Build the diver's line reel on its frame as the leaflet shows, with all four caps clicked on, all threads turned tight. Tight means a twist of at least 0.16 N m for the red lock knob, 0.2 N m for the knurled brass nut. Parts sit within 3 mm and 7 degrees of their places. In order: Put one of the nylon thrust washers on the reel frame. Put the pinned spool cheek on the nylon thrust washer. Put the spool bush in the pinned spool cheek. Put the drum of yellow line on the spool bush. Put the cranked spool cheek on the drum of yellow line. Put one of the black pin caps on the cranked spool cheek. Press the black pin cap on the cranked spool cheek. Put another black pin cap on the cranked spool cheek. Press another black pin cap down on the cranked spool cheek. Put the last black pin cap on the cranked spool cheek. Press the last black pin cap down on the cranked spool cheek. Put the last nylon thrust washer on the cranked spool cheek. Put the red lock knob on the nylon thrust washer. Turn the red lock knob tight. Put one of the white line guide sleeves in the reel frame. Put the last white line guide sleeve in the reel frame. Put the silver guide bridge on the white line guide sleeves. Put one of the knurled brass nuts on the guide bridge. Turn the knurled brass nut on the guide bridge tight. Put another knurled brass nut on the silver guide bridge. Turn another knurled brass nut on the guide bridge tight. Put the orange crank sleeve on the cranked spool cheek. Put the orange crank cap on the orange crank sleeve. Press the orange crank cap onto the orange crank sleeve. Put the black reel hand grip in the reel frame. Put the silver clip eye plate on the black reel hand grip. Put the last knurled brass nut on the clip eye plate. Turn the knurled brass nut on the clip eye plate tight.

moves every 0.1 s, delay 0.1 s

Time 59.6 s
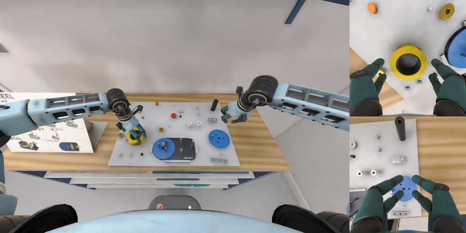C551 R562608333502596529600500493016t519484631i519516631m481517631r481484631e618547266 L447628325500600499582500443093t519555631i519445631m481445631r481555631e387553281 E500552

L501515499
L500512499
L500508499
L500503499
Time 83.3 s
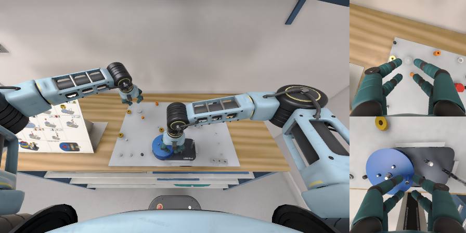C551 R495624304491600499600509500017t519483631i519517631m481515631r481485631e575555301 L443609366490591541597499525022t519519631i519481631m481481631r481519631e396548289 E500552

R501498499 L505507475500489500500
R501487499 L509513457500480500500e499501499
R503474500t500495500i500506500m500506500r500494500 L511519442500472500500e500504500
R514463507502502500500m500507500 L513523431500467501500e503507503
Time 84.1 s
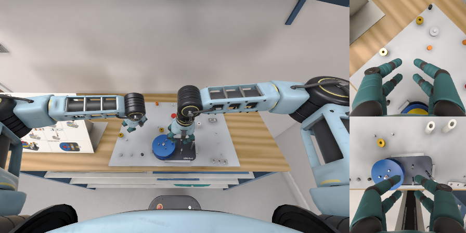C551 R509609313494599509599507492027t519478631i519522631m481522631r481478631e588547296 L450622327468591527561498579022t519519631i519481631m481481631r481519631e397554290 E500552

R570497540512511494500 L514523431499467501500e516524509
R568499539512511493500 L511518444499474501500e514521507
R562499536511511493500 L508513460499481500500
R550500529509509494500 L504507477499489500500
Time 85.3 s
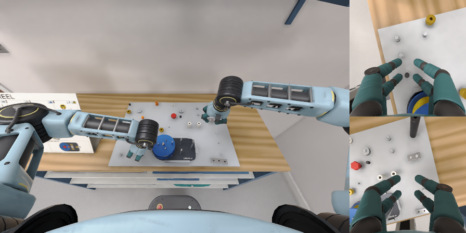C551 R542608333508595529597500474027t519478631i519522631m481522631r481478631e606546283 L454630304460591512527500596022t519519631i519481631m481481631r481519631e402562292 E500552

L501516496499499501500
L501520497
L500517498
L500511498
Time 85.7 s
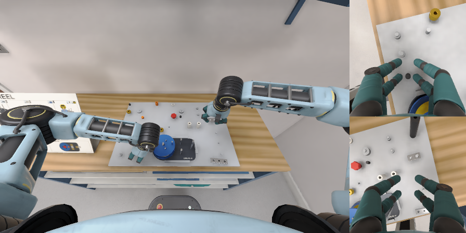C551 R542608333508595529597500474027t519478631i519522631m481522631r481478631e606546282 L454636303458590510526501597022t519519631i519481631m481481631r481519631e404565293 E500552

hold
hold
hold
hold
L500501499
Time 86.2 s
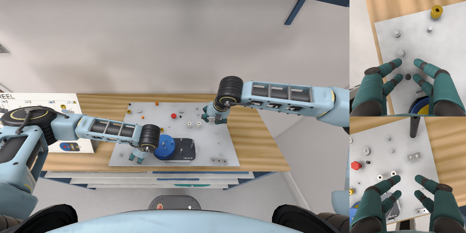C551 R542608334508595529597500474027t519478631i519522631m481522631r481478631e606546283 L454636303459590511526500597022t519519631i519481631m481482631r481519631e404565293 E500552

L500500499t500495500i500505500m500504500r500496500
hold
Lt500495500i500505500m500504500
Lt500495500i500505500m500504500r500496500
Lt500495500i500505500m500504500r500496500
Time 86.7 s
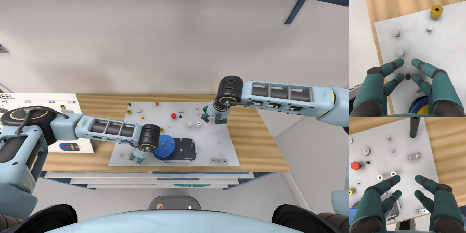C551 R542608333507595529597500474027t519478631i519522631m481522631r481478631e606546283 L454636303459591511526501597013t519515631i519485631m481485631r481517631e404565293 E500552

Lt500495500i500505500m500504500r500496500
Lt500495500i500505500m500504500r500496500
Lt500495500i500505500m500499500r500501500
Lt500495500i500505500m500499500r500501500
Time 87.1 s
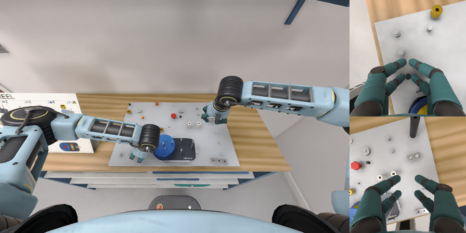C551 R542608333507595529597500474027t519478631i519522631m481522631r481478631e606546283 L454636303459591510526501597001t519508631i519491631m481488631r481514631e404565293 E500552

Lt500499499i500502499m500504499r500497499
L499499499t500497498i500507497m500509497r500492498
L499493499t500499498i500504497m500506498r500494498
L499486499
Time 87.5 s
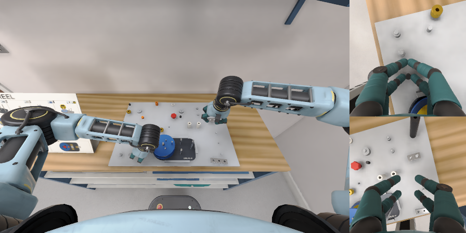C551 R542608333508595529597500474027t519478631i519522631m481522631r481478631e606546283 L454636303459590510526501597000t519506631i519494631m481489631r481514631e403565293 E500552

L500481499
L500480499e498486502
L500485500i500503499e500486503
hold
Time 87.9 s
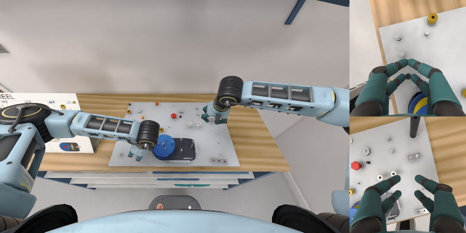C551 R542608333508595529597500474027t519478631i519522631m481522631r481478631e606546283 L454629303459591511526500597000t519507630i519493630m481488631r481514631e403561293 E500552

hold
hold
L504492501501502500500e505491504
L510484503501504500500e510483508
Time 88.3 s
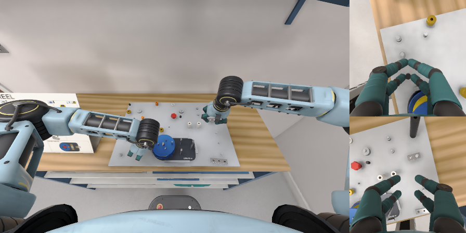C551 R542608333508595529597500474027t519478631i519522631m481522631r481478631e606546282 L455628303459590511527501596000t519507630i519493630m481488631r481514631e403560294 E500552

L523478507501509500500e521477514
Re499499501 L535476512500513500500e532474518
L543477515500515500500e538477518
L544481516500515499500r500495499e537483514
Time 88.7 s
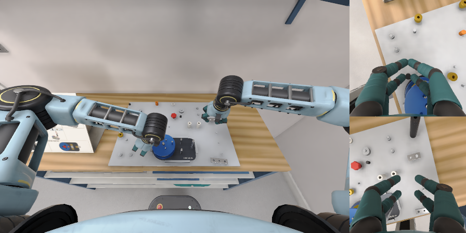C551 R542608333508595529597500474027t519478631i519522631m481522631r481478631e606546283 L463621306460590516537500593000t519507630i519493630m481488631r481514631e410553298 E500552

L534492512501513499500
L523501508501509499500
hold
L504502501r500495498
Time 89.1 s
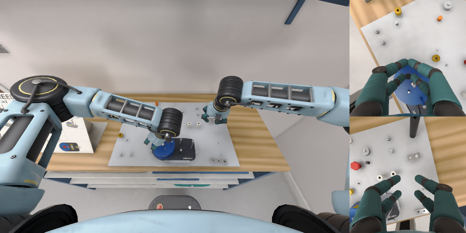C551 R542608333507595529597500474027t519478631i519522631m481522631r481478631e605546282 L475619311463590522550500587000t519507630i519493630m481488631r481514631e420549302 E500552

L500501499
hold
hold
hold
hold
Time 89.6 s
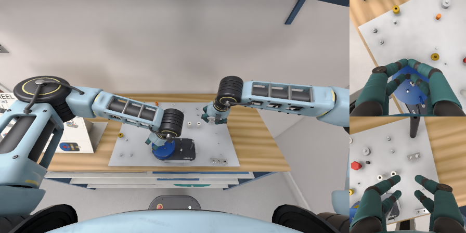C551 R542608333507595529597500474027t519478631i519522631m481522631r481478631e605546282 L475619311464590522551499586000t519507630i519493630m481488631r481514631e422550302 E500552

L499500499500501500500
L499501498
L499503498
L500504498
L500505499
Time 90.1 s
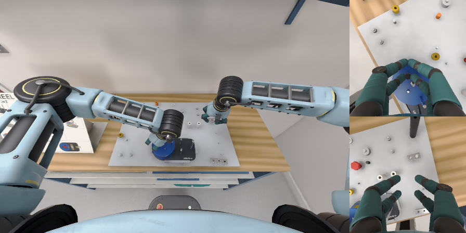C551 R542608333507595529597500474027t519478631i519522631m481522631r481478631e605546282 L475620311464590522551499586000t519507630i519493630m481488631r481514631e422550302 E500552

L500505499
L499504499
L499504499
hold
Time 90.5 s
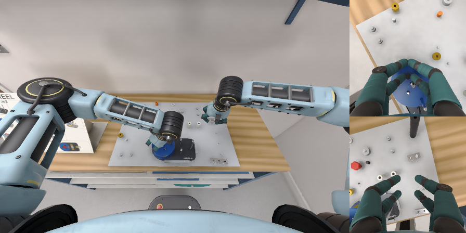C551 R542608333507595529597500474027t519478631i519522631m481522631r481478631e605546282 L475622311464590522551499586000t519507630i519493630m481489631r481514631e422551302 E500552

hold
hold
hold
Lt500501500i500500499m500503499r500497499
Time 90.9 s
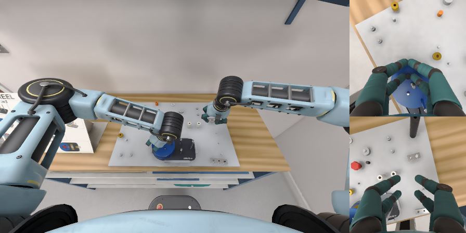C551 R542608333507595529597500474027t519478631i519522631m481522631r481478631e605546282 L475622311464590522551499586000t519507630i519493630m481489631r481514631e422551302 E500552

Lt500506501i500495501m500499500r500500499
Lt500509501i500491501m500496500r500502500
Lm500495500r500502500
hold
Lm500498500
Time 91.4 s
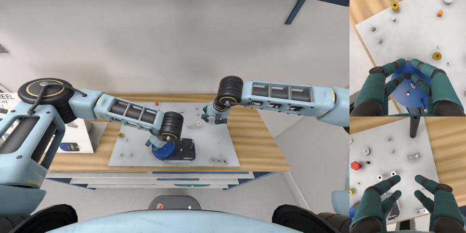C551 R542608333507595529597500474027t519478631i519522631m481522631r481478631e605546282 L475622311464590522551499586013t519515631i519486631m481485631r481516631e422551302 E500552

hold
hold
L500497499
L500493499
L499492499499500500500
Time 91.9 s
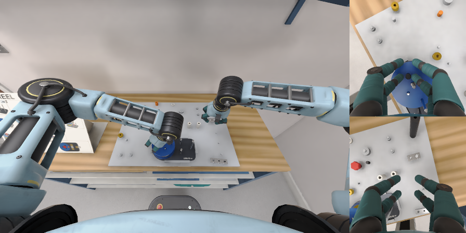C551 R542608333507595529597500474027t519478631i519522631m481522631r481478631e605546282 L475622311464590522551499586015t519516631i519484631m481484631r481516631e422551302 E500552

L499493500
L499496500
hold
L499499499
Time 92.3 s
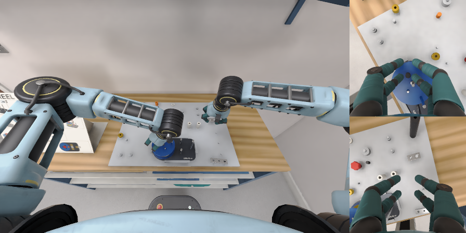C551 R542608333507595529597500474027t519478631i519522631m481522631r481478631e605546282 L475620311464591522551500586015t519516631i519484631m481484631r481516631e422550302 E500552

Lt500495500i500505500m500505500r500495500
hold
L499499499500499500500t500495500i500505500m500505500r500495500
Lt500495500i500506500m500505500r500495500
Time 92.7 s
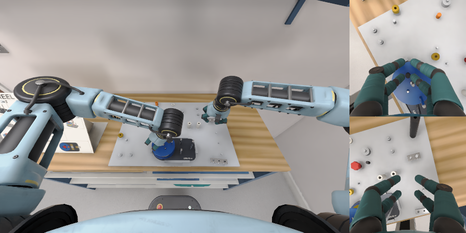C551 R542608333507595529597500474027t519478631i519522631m481522631r481478631e605546282 L475619311464591522551500586008t519512631i519488631m481487631r481512631e421550302 E500552

Lt500495500i500505500m500505500r500495500
Lt500495500i500505500m500505500r500495500
L500501499t500496500i500504500m500505500r500495500
L500503499t500497499i500505498m500503499r500496499
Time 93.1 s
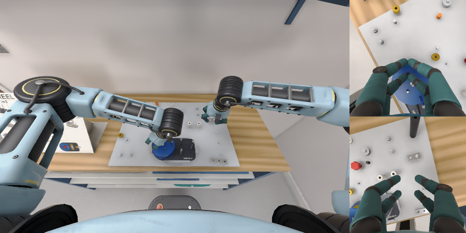C551 R542608333507595529597500474027t519478631i519522631m481522631r481478631e605546282 L475619311464591521551500586000t519507631i519493632m481492631r481507631e421550302 E500552

L500506499t500495498i500507497m500506498r500494498
L499506499i500508497r500494497
L499506499i500507497
L499506499
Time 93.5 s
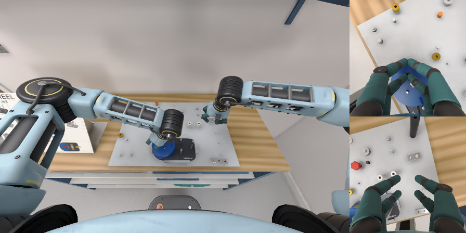C551 R542608333507595529597500474027t519478631i519522631m481522631r481478631e605546283 L475621311464591521551500586000t519506631i519494632m481493631r481506631e422551302 E500552

Lr500495498
L499505499t500496498i500506497m500505498
hold
Lt500497498
hold
Lr500496498
Li500505497m500504498
